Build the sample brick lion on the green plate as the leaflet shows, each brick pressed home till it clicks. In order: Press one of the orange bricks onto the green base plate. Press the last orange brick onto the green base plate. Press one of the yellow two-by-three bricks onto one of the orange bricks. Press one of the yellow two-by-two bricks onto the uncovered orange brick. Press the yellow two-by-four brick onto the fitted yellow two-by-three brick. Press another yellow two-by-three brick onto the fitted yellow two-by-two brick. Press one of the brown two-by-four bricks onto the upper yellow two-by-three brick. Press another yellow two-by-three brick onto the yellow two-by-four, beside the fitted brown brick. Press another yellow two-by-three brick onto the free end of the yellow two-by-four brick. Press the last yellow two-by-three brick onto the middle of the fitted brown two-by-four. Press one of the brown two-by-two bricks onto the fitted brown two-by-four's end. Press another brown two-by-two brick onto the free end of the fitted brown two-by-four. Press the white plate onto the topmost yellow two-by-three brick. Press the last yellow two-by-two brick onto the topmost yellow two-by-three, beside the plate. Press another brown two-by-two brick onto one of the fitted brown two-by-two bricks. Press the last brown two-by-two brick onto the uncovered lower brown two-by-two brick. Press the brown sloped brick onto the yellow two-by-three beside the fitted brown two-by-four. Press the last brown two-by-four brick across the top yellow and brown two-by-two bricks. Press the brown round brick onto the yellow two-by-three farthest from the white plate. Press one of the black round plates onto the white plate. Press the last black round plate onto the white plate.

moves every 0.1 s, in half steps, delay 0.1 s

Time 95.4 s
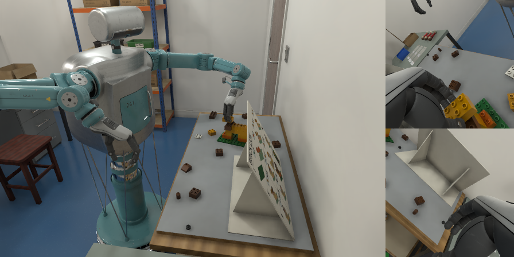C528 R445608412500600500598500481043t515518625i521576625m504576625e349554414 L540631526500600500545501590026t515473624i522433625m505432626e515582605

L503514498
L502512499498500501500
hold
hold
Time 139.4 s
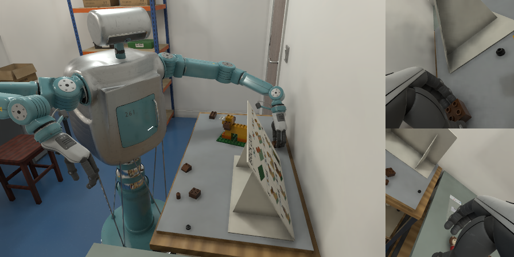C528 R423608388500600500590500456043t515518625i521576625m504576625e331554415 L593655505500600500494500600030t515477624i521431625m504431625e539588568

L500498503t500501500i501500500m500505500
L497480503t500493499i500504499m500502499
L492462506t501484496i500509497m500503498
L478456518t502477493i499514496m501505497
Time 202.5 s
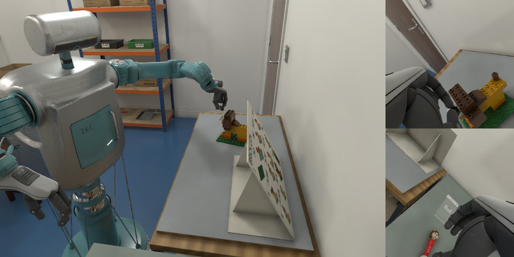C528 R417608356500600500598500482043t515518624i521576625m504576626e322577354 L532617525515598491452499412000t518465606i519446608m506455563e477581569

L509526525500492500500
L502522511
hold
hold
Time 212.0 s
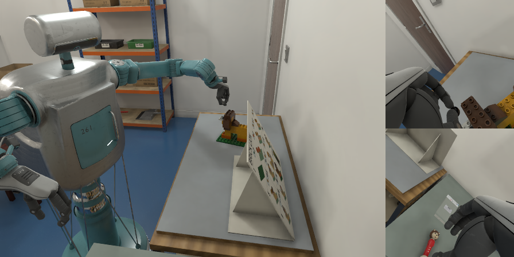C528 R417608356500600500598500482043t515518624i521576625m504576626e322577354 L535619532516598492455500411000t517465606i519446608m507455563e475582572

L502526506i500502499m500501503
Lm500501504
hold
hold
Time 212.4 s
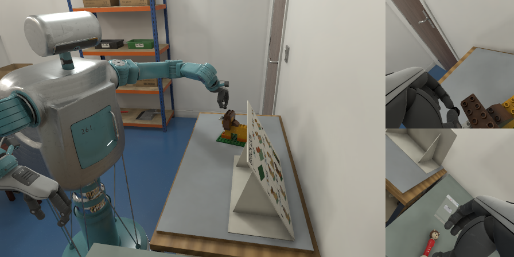C528 R417608356500600500598500482043t515518624i521576625m504576626e322577354 L536621533516598493456500410000t517465606i519446608m507456567e475583572

L499504498e498496504
L496512498e498496504
L498522497
L500530496
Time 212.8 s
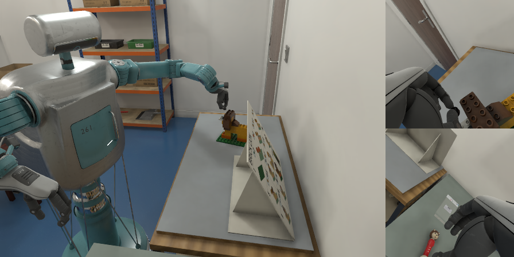C528 R417608356500600500598500482043t515518624i521576625m504576626e322577354 L535623532516598493456500410000t517465606i519446608m507456567e475582573

L500538496
L502538496
L502522496
hold
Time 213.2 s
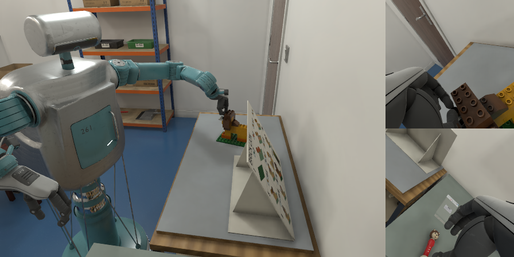C528 R417608356500600500598500482043t515518624i521576625m504576626e322577354 L535630531516598493456500410000t517465606i519446608m507456567e475585572

L500500500
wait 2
L501502497
L502506496
L502510496
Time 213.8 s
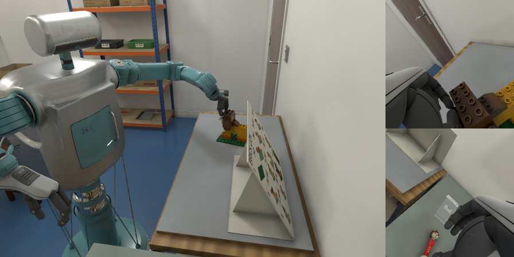C528 R417608356500600500598500482043t515518624i521576625m504576626e322577354 L536631531516598493456500410000t517465606i519446608m507456567e475585572

L502510499
L500506500
hold
Lt501497499i501503499m500500501
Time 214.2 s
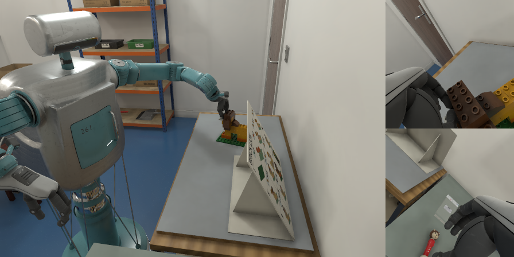C528 R417608356500600500598500482043t515518624i521576625m504576626e322577354 L536632531516598492456500410000t518465606i519446608m507456567e475585571

Lm499500500
Lt501496498i501504498m500500499
L500504500m500499498
L500502500t500497498m500500498
L500500500t500499500i500501500m500500501
L500498500t500501500i500499500
L500496500t500502500i500498500
L500494500t500503500i500497500
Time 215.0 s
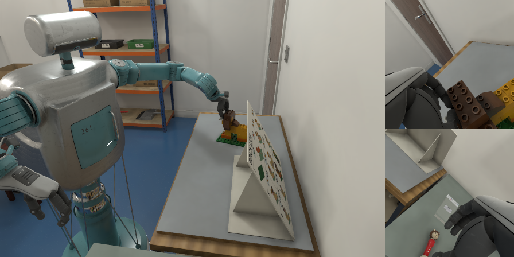C528 R417608356500600500598500482043t515518624i521576625m504576626e322577354 L536631531516598493456500410001t518466606i519445608m506456567e475585571

L500494500t500506502i499491500m500501503
L500492500t500497500i500503500m500501507
L502494499503500505500t500495500
L502498499506500513500i500506500
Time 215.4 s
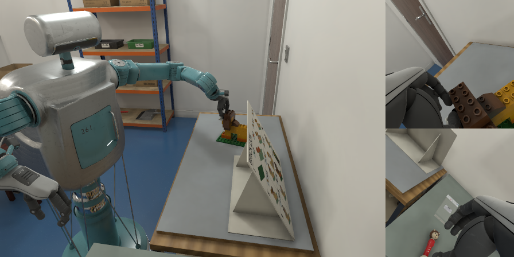C528 R417608356500600500598500482043t515518624i521576625m504576626e322577354 L536630531513599494456500410000t518465607i519446608m506457573e475585571

L499500498508500516500t500496499i500505499
L499500498508500516500
L499500498507500515500t500498500
L500500500505500511500t500498500i500501500
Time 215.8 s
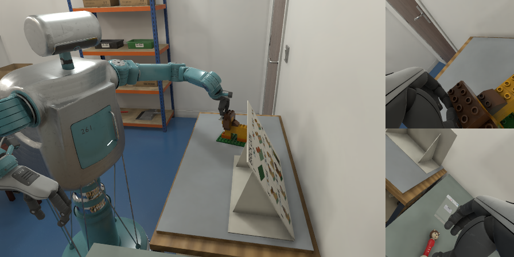C528 R417608356500600500598500482043t515518624i521576625m504576626e322577354 L535630531502600499456500410000t518462606i519449608m506457574e478585567

L500500500t500496500
L500502500501500502500t500496500
L500506500t500495500
L500510500t500498498i501503498m500499500
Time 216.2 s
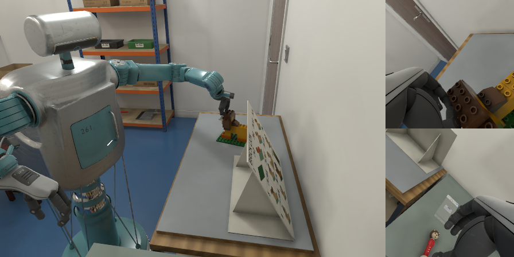C528 R417608356500600500598500482043t515518624i521576625m504576626e322577354 L535630531500600500456500410000t518460607i519448609m506457574e479586566

L500512500m500500498
L500514500t501498498i501504498m500500497
L500512500t501496498i501505498m500500497
Lm500500497
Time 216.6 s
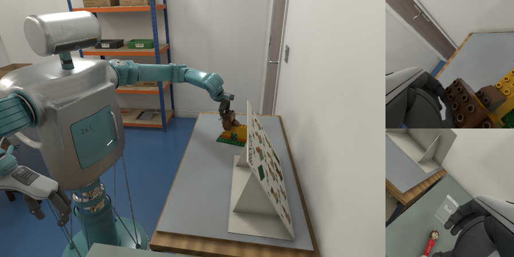C528 R417608356500600500598499482043t515518624i521576625m504576626e322577354 L535632531501600500456500410000t518460606i520450607m507457571e479586566

Lm500500497
Lm500500497
Lm500500497
L499500498m500500497
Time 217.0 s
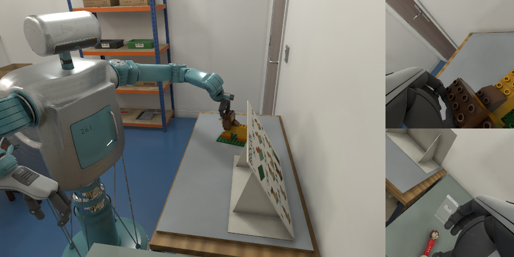C528 R417608356500600500598500482043t515518624i521576625m504576626e322577354 L535632531501600500456500410000t518460606i520450607m507457567e479586566

L499492498m500500497
L498472501m500500497
L495452508t500496498e500474507
L482440521t500501500i499499499m500500501e491458523
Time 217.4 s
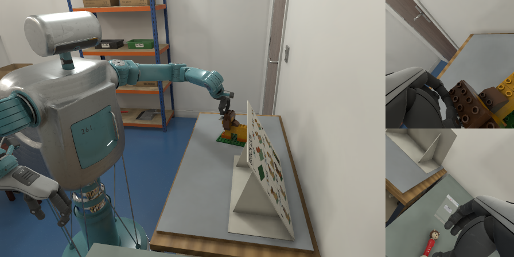C528 R417608356500600500598500482043t515518624i521576625m504576626e322577354 L534625532501600500456500410000t518460606i520450608m507457564e479584567

L469438537t499509501i498489500m500500506e478446540
L459444547t499515500i497482500e467446549
L455452552i497483501m500500506e458458553
L457462551t500509500i498490500m500500506e456466550
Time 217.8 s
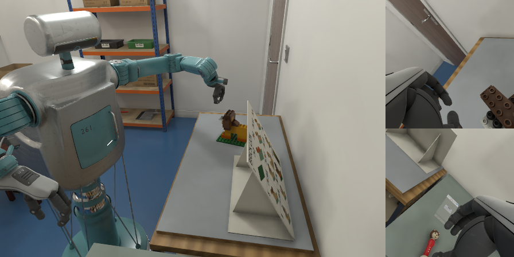C528 R417608356500600500598500482043t515518624i521576625m504576626e322577354 L527614541501600500456500410013t517473606i518434608m507457570e472573577

L461470546e461472539
L469476537e467484530
L477480527501500502500e475486523
L486490516
